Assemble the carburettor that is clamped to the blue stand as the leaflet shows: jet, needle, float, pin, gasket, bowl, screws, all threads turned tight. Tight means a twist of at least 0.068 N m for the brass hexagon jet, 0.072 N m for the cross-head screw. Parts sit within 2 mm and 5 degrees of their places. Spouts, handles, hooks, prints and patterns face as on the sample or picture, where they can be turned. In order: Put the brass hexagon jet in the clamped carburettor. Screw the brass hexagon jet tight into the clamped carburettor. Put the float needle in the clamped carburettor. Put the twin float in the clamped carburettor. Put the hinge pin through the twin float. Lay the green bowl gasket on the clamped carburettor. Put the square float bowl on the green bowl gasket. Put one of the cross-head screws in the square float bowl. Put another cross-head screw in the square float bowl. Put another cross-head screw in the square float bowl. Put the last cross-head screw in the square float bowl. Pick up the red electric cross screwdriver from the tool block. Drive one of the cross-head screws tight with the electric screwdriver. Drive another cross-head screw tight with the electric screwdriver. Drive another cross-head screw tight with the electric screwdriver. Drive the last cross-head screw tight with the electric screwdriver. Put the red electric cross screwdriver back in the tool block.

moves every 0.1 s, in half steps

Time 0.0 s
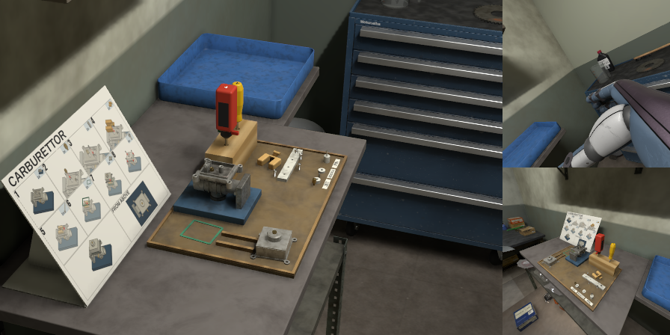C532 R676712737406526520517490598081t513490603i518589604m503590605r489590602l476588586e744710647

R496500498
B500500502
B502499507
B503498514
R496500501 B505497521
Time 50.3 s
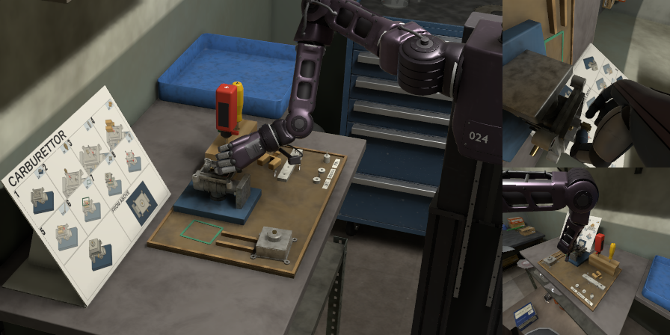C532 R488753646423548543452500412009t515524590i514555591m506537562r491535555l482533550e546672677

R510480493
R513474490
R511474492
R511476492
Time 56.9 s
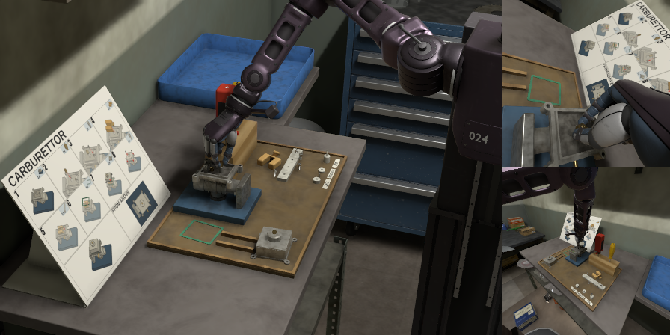C532 R489751646500600500415500447000t513531605i513548606m505537561r492534554l482533549e548657675

Rl500500498
Rm500500497r500500498l500500498
hold
Rt500506498m500500497r500500498l500501498
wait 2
R499500496
Rt501507498m500500499r500501499l500500499
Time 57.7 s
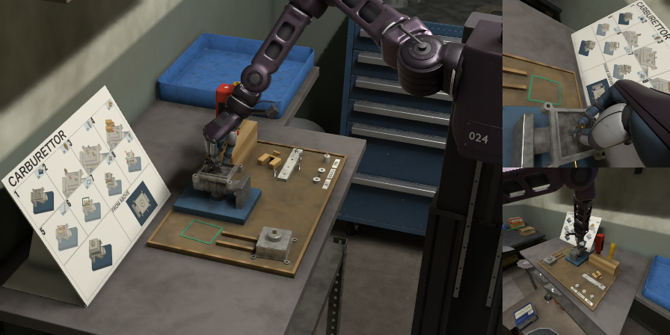C532 R489752646500600500415500447000t513530605i514548605m506537556r492534551l482534546e548657675

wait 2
Rt500502499i500498499m500500501r500499501l500500501
Rt499496500i500504500m500500503r500499503l500500502
Ri501505500l500500503
Rt495498500i504503500m500500503r500500503
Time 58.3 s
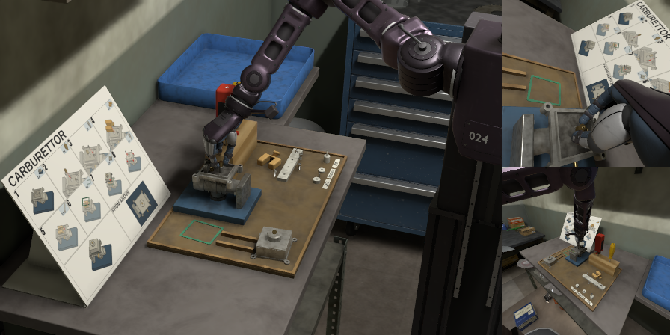C532 R489752645500600500415499447004t512527605i514551605m506537558r492533553l482534547e548657675

Rt492501500i507500500
Rt491504500i508496500m500500502r500500502l501500501
Rt495505500i506495500
Rt500506500i501494500l500500501
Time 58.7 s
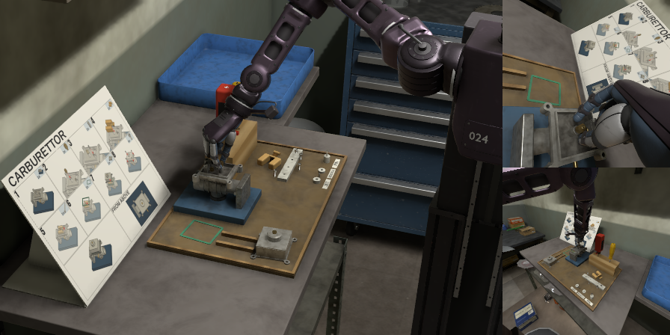C532 R489752645500600500415499447000t503530605i523548605m506537560r492533555l482534549e548657675

Rt505507500i497493499m500500501r500500501
Rt507508499i495492498l500500501
Rt507505499i497495498
Ri498497499m500500501
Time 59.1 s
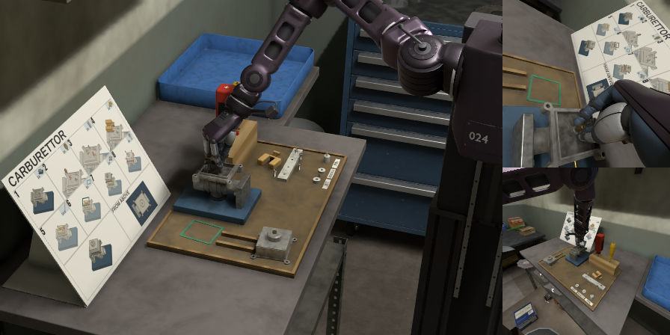C532 R489752646500600500415499447000t506533605i519544605m506537561r492533555l482534549e548657675

Rt507504499i498497499
Ri497497498r500500501
Rt507505498i497496498
Rt507506498i497496498l500500501
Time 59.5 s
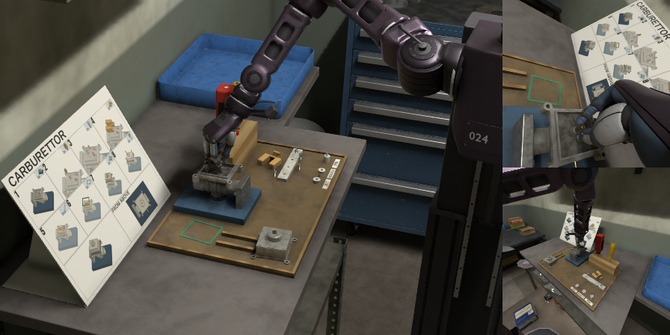C532 R489752645500600500415499447000t508531605i516546605m506537562r492533556l482534550e548657675

Rt508507498
hold
hold
Rt504500499i499502500
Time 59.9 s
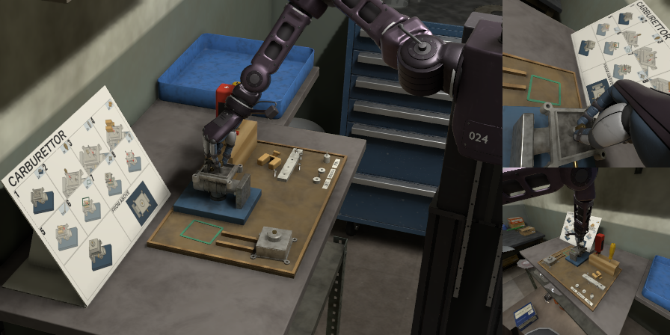C532 R489752646500600500415499447000t511530605i514547605m506537562r492533556l482534550e548657675

Rt503496499i498505500
Ri499505500
Rt498497500i501504500
Rt493500500i506501500
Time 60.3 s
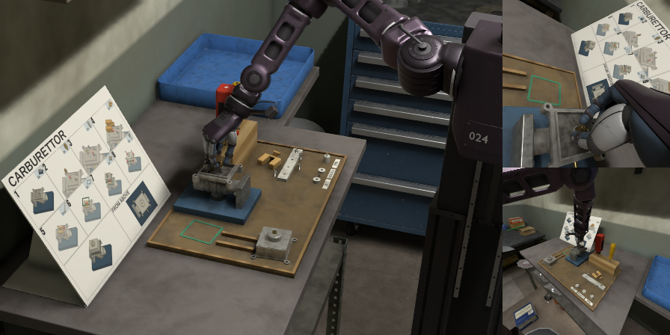C532 R489752645500600500415499447006t513526605i514552605m506537562r492533556l482534550e548657675

Rt490503500i509497500
Rt491505500i509495500
Rt496506500i503494500
Rt502507500i498493499
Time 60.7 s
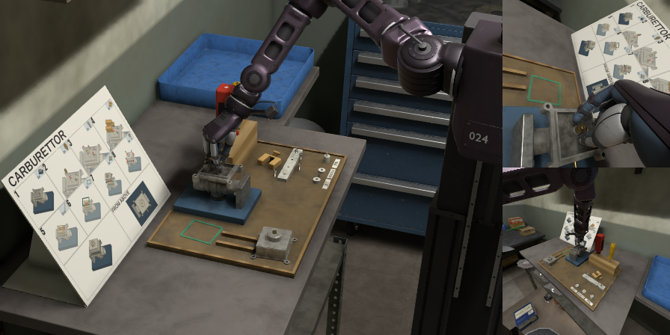C532 R489752645500600500415499447000t503531605i523547606m506537562r492533556l482534550e548657675

Rt506508499i495492498
Rt508505500
hold
Ri498497499
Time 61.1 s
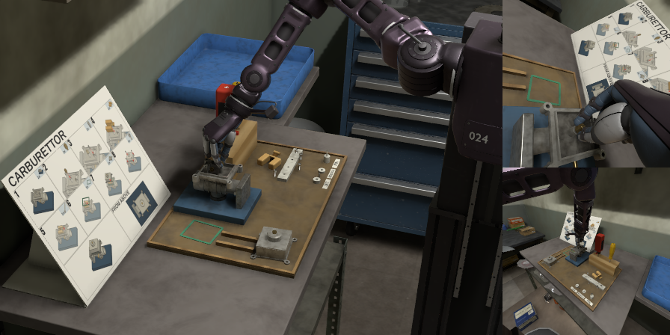C532 R489751646500600500415499447000t506533605i519545605m506537562r492533556l482534550e548657675

Rt507505498
Ri497496498
Rt507505498
Rt507506498i497495498
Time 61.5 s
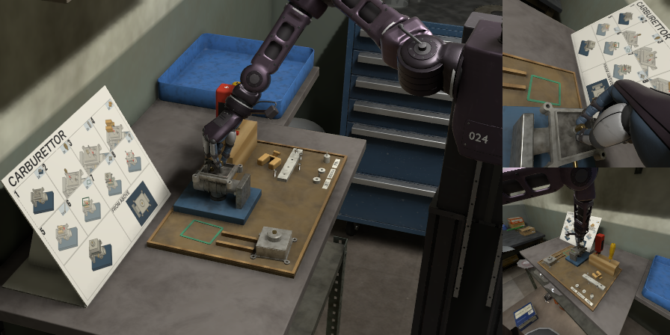C532 R489752646500600500415499447000t508531605i516546605m506537562r492533556l482534550e548657675

Rt507507498
hold
Rt505500500i499501500
Rt504498500i499504500
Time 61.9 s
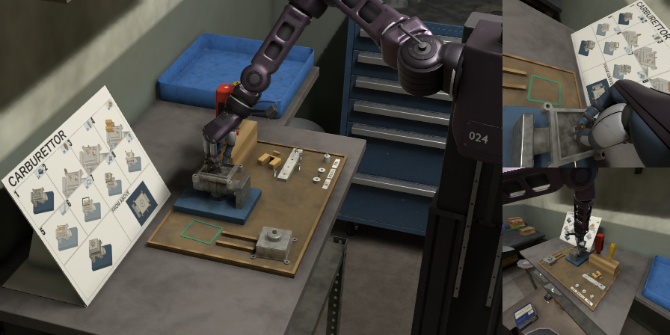C532 R489752646500600500415499447001t512529605i514548606m506537562r492533556l482534550e548657675

Rt504496500i499505500
Rt500497500
Rt495499500i504502500
Rt490502500i508498500
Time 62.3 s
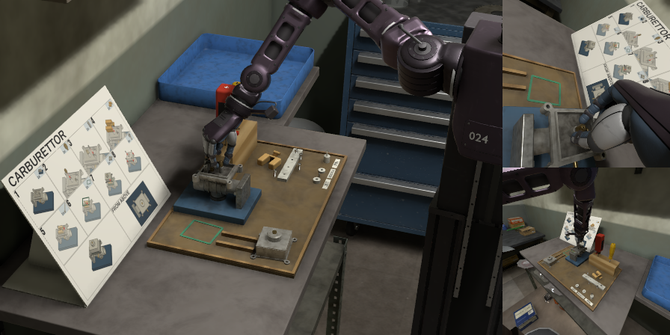C532 R489752645500600500415499447006t511526605i515552606m506537562r492533556l482534550e548657675

Rt490505500i510496500
Rt494506499i506495499
Rt500507499i500494499
Rt505508499i496492498
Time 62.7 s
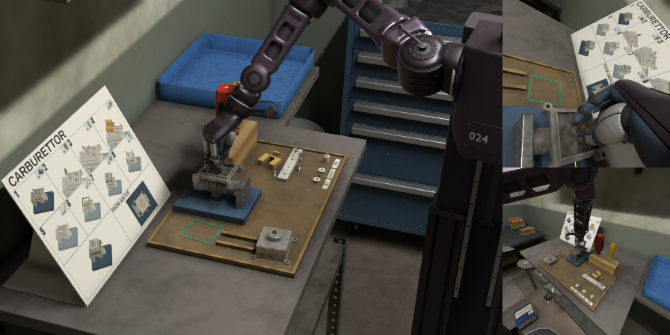C532 R489752645500600500415499447000t504533605i522546605m506537562r492533556l482534550e548657675

Rt507507499i495492498
Rt507504500i497496499
hold
Rt507504499i498497499
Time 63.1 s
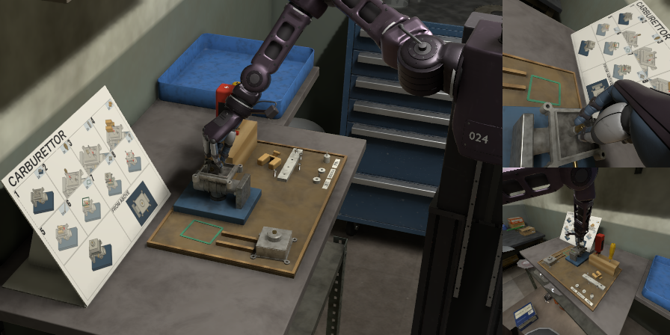C532 R489751646499600500415499447000t506533605i519545605m506537562r492533556l482534550e548657675

Rt507505498
Rt507505498i497496498
Rt508506498i497495498
hold
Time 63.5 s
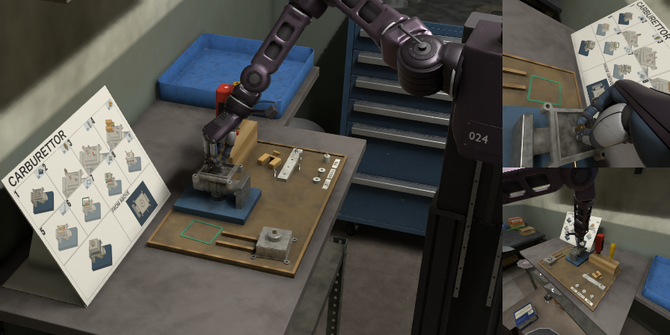C532 R489752646500600500415499447000t508531605i516546605m506537562r492533556l482534550e548657675

Rt507507498
hold
Rt504499500i499502500
Rt504496500i499505500
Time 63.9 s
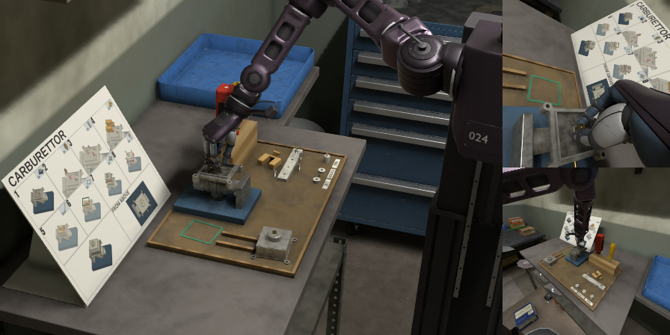C532 R489752646500600500415499447001t512529605i514548606m506537562r492533556l482534550e548657675

Rt503496500i499505500
Rt498498500i502504500
R502500499t492500500i506500500
Rt489504500i509497500
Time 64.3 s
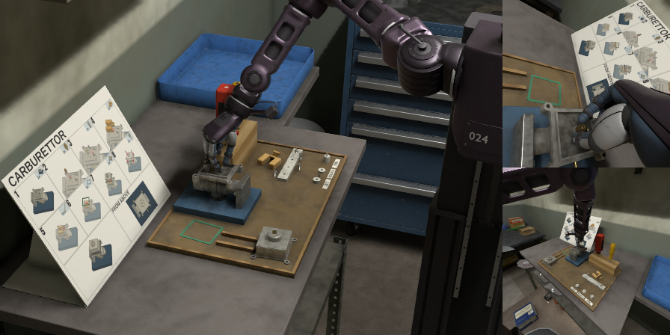C532 R489752645500600500415500447006t511526605i516552606m506537562r492533556l482534550e548657675

Rt492506500i508495500
Rt498507499i503494499
Rt504508499i498493499
Rt506508499i495492498
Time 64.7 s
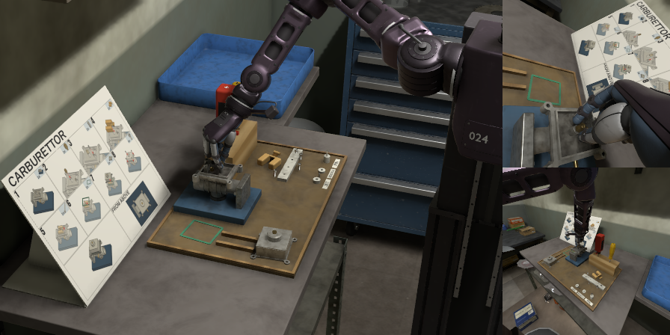C532 R489752646500600500415500447000t505534605i521545605m506537562r492533556l482534550e548657675

Rt507504500i496495499
hold
Rt507503499i498496498
Ri498496498
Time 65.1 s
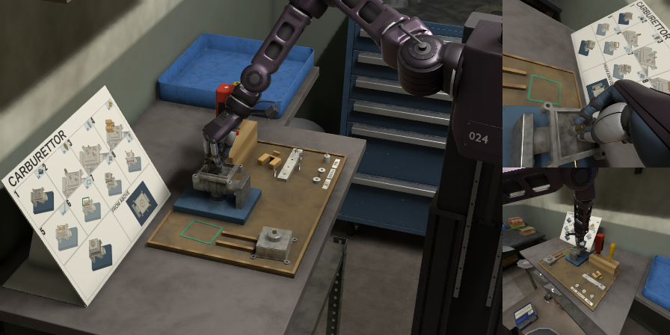C532 R489752646500600500415499447000t507533605i519546606m506537562r492533556l482534550e548657675

Rt507505498i497495498
Ri497495498
Rt507506498i497495498
hold
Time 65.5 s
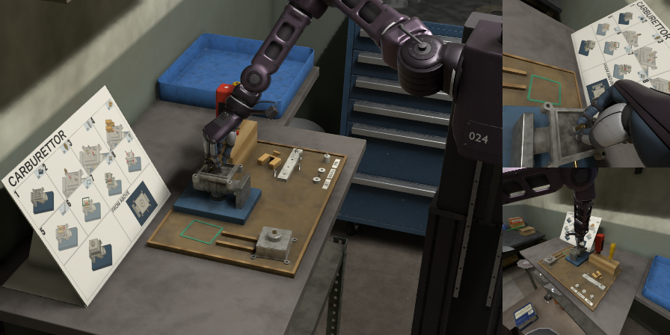C532 R489752646500600500415499447000t510531605i515547606m506537562r492533556l482534550e548657675

Rt506507498
Rt504500500i499501500
Rt503497500i499504500
Rt503496500i499505500
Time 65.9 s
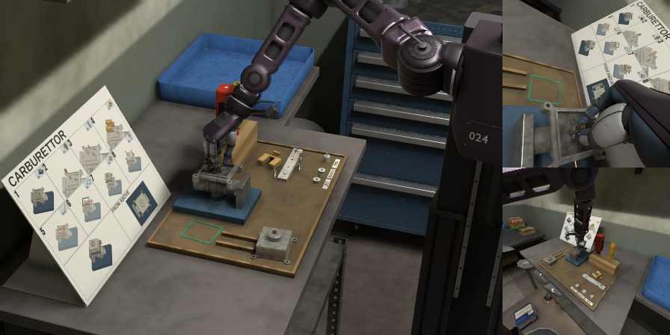C532 R489752646500600500415499447001t513529605i513549606m506537562r492533556l482534550e548657675

Rt499497499i501503499
Rt494499500i505501500
Rt490502500i509498500
Rt490504500i509496500
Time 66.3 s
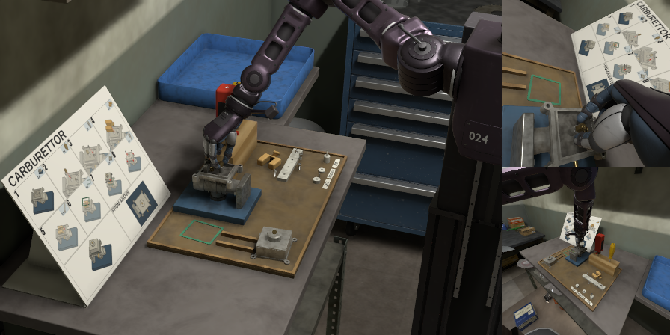C532 R489752646500600500415499447004t507527605i520551606m506537562r492533556l482534550e548657675

Rt495506500i505494500
Rt501507499i499493499
Rt506508499i496492498
Rt507508499i496492498
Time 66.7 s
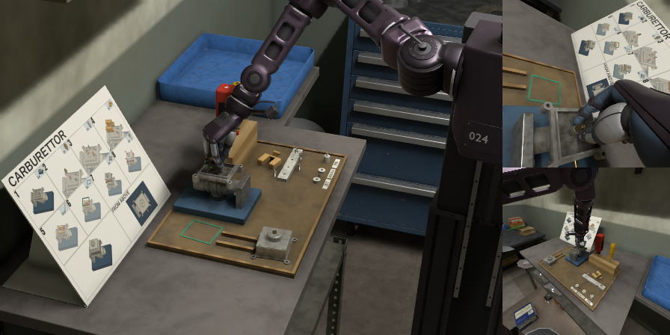C532 R489752646500600500415500447000t505534605i521544605m506537562r492533556l482534550e548657675

Rt507504500i497496499
Rt506503499
Rt507503499i497497498
Rt507504498i497496498
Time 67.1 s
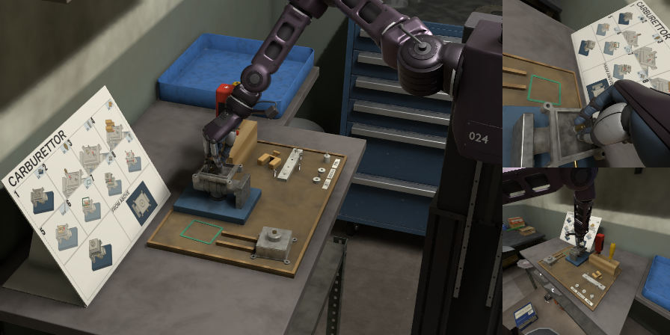C532 R489752646500600500415499447000t507532605i518546605m506537562r492533556l482534550e548657675

Rt507505498i497496498
Rt507506498i497495498
Rt507507498
hold
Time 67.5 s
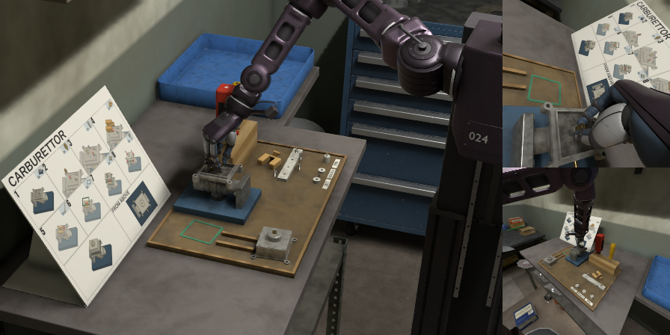C532 R489752646500600500415499447000t511530605i514547606m506537562r492533556l482534550e548657675

hold
Rt503498500i499503500
Rt503495500i499505500
Rt501496500
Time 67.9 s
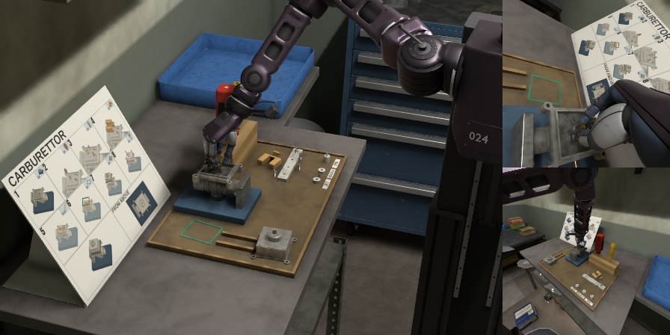C532 R489752646500600500415499447004t514528605i513551606m506537562r492533556l482534550e548657675

Rt496498500i503503500
Rt491501500i507499500
Rt489504500i509496500
Rt493506500i507495500
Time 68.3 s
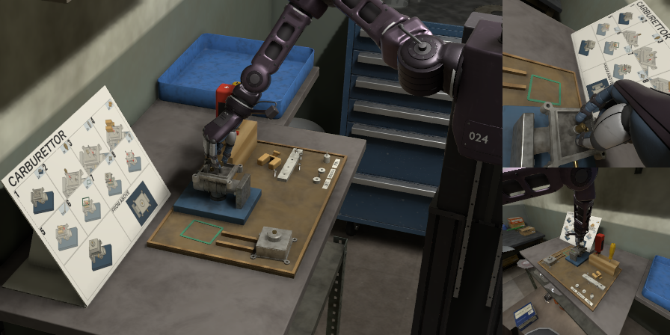C532 R489752646500600500415499447003t504528605i521550606m506537562r492533556l482534550e548657675

Rt499507499i502494499
Rt505508499i497493499
Rt507508499i495492498
Rt507504500i497495499
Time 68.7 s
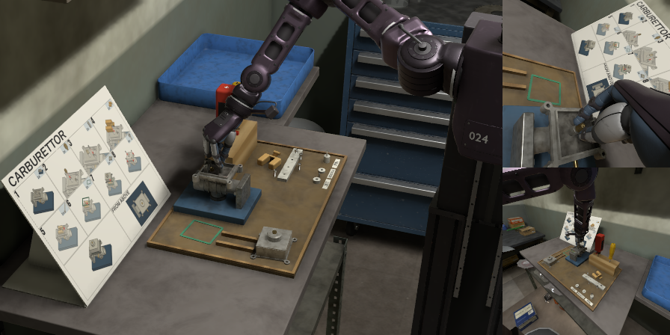C532 R489752646500600500415499447000t505534605i520545606m506537562r492533556l482534550e548657675

Ri498496498
Rt507504499i498496498
Ri497496498
Rt507505498
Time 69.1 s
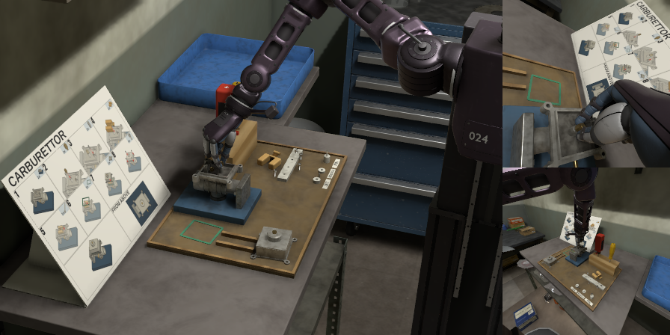C532 R489752646500600500415499447000t507533605i518546606m506537562r492533556l482534550e548657675

Rt507505498i497495498
Rt507506498
Rt507507498i498494498
hold
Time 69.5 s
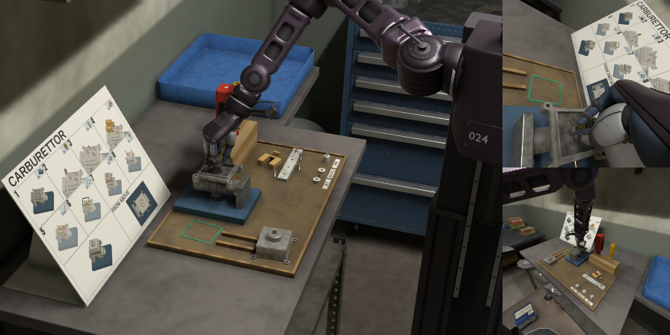C532 R489752646500600500415499447000t510531605i515547606m506537562r492533556l482534550e548657675

Rt504499500i499502500
Rt503496500i499504500
Rt502496500i499505500
Rt498497499i501503499
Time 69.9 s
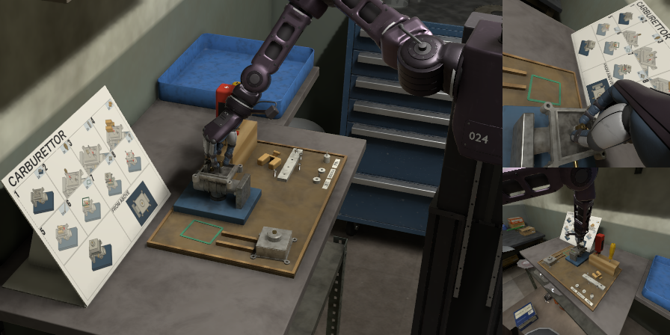C532 R489752646500600500415499447004t514528605i513551606m506537562r492533556l482534550e548657675

Rt493499500i506501500
Rt490503500i509497500
Rt491505500i509495500
Rt496506499i504494499
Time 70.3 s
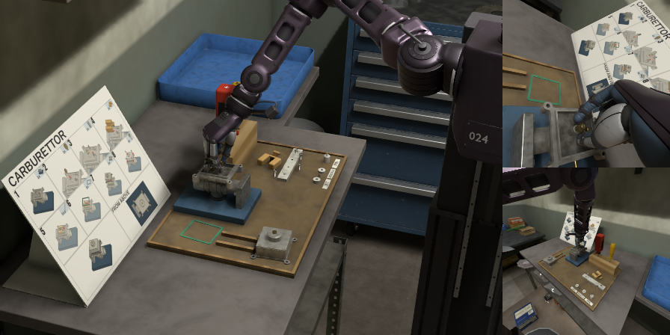C532 R489752646500600500415499447001t504529605i523549605m506537562r492533556l482534550e548657675

Rt502507499i498493499
Rt506508499i495492498
Rt508505500i496494499
Ri498496499
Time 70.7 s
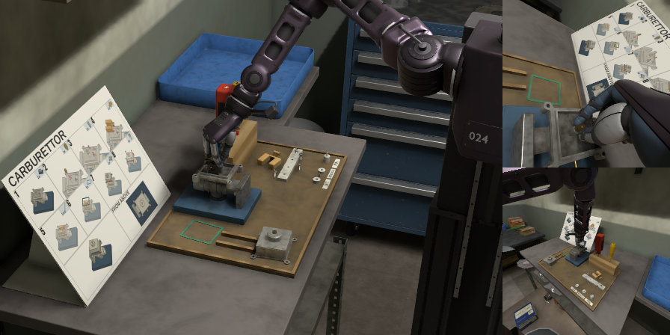C532 R489752646500600500415499447000t506533605i519545605m506537562r492533556l482534550e548657675

Ri498496498
Rt506505499
Rt506505498i497496498
Rt507505498i497495498
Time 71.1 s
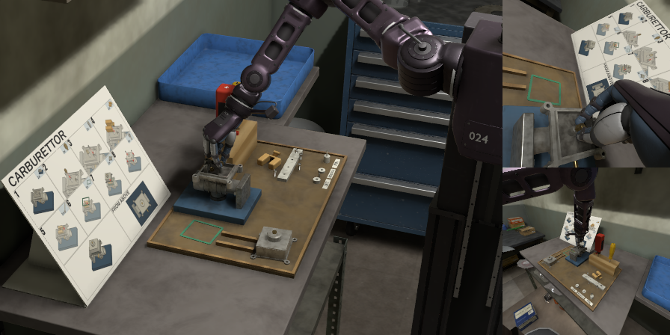C532 R489752646500600500415499447000t508532605i517546605m506537562r492533556l482534550e548657675

Ri497495498
Rt507506498i498494498
hold
Rt504500500i499501500
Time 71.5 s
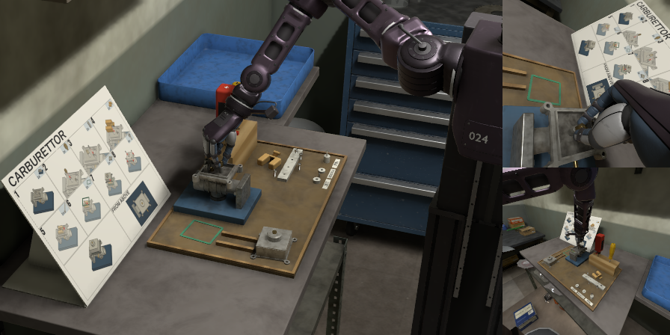C532 R489752646500600500415499447000t511530605i514548606m506537562r492533556l482534550e548657675

Rt504497500i499503500
Rt503496500i499505500
Rt500497500
Rt494498500i504502500
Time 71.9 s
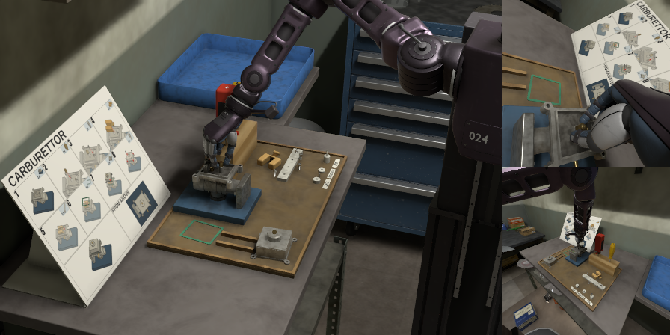C532 R489752646500600500415499447005t514527605i513552606m506537562r492533556l482534550e548657675

Rt490502500i508498500
Rt490504500i510496500
Rt494506499i506495499
Rt500507499i500494499
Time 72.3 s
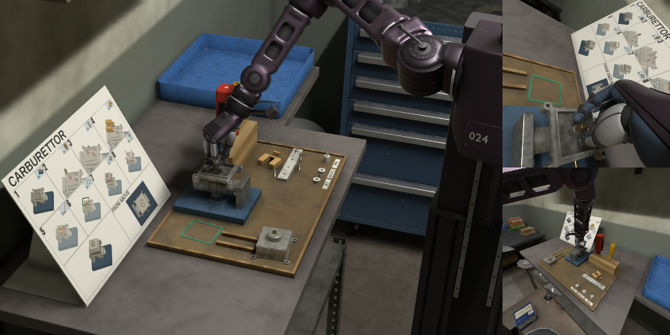C532 R489752646500600500415499447000t503531605i523548605m506537562r492533556l482534550e548657675

Rt505508499i496492498
Rt507508499i495492498
Rt507504500i497496499
hold
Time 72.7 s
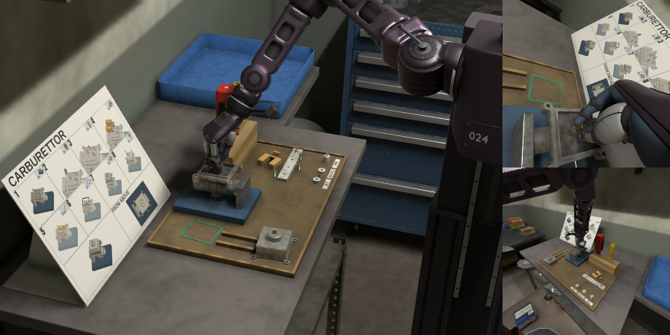C532 R489752646500600500415499447000t506533605i519545605m506537562r492533556l482534550e548657675

Rt507504499i498496498
Ri498496498
Rt507505498i497495498
Ri497495498
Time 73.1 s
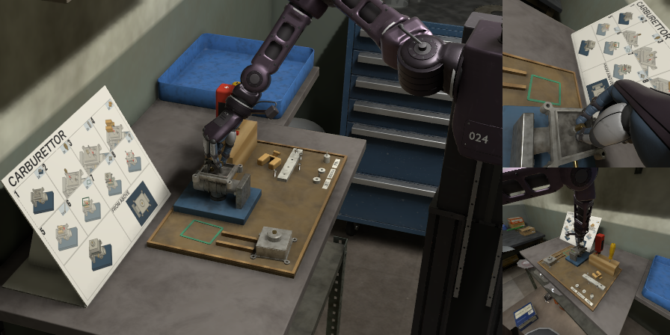C532 R489752646500600500415499447000t509531605i516547605m506537562r492533556l482534550e548657675

Rt507506498
hold
hold
Rt504499500i499502500
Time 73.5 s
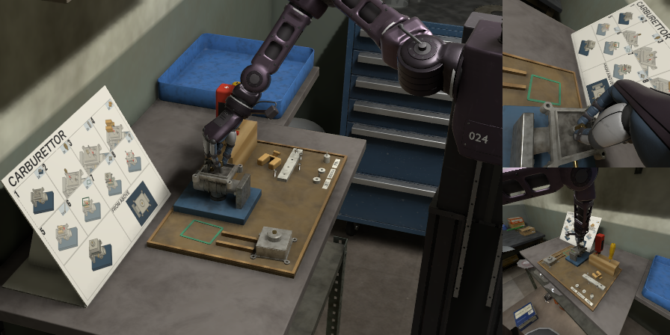C532 R489752646500600500415499447000t511530605i514547605m506537562r492533556l482534550e548657675

Rt503496500i498505500
Rt502496500i499505500
Rt497497500i502503500
R500500497t492500500i507500500
